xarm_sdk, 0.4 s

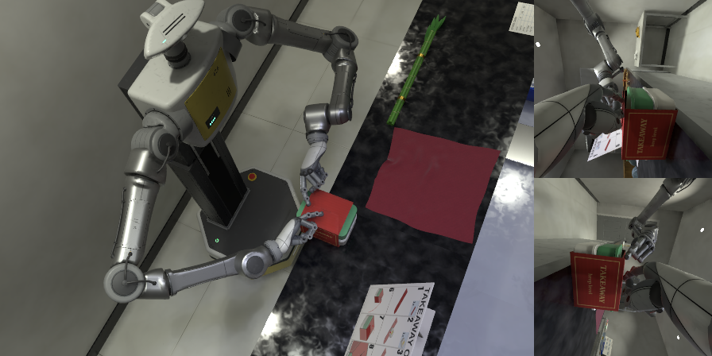R 573 -229 111, 81 36 -47, -30 93 19, 0, tips 27 85 102, 30 120 130, 5 44 71, -11 41 63. L 524 -84 103, 71 -41 -58, 30 91 -28, 0, tips 27 -85 102, 31 -119 131, 5 -44 70, -11 -40 63. Base. Camera 846 -624 1451, -34 33 -88, 88 45 -17
right.set_servo_cartesian([572.7, -229.1, 111.2, 157.9, 59.7, 178.8])
right.set_gripper_position(0)
right.move_thumb(27.2, 85.3, 101.7)
right.move_index(30.1, 120.3, 130.3)
right.move_middle(5.4, 43.6, 70.6)
right.move_ring(-10.6, 40.6, 63.3)
left.set_servo_cartesian([524.0, -84.0, 102.7, -154.1, 50.2, -177.5])
left.set_gripper_position(0)
left.move_thumb(27.1, -85.1, 102.2)
left.move_index(31.0, -118.6, 130.8)
left.move_middle(5.4, -43.6, 70.2)
left.move_ring(-10.7, -40.4, 63.5)
base.move(0.0, 0.0, 0.0)

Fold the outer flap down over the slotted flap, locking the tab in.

right.set_servo_cartesian([572.3, -229.1, 116.4, 158.6, 59.6, 179.5])
right.move_thumb(27.3, 84.8, 102.0)
right.move_index(32.1, 117.3, 131.3)
right.move_middle(5.6, 43.6, 69.5)
right.move_ring(-10.6, 40.6, 63.2)
left.set_servo_cartesian([523.2, -84.9, 107.8, -154.1, 50.2, -177.6])
left.move_thumb(27.2, -84.8, 102.4)
left.move_index(31.1, -118.2, 130.9)
left.move_middle(5.7, -43.5, 70.2)
left.move_ring(-10.6, -40.4, 64.2)
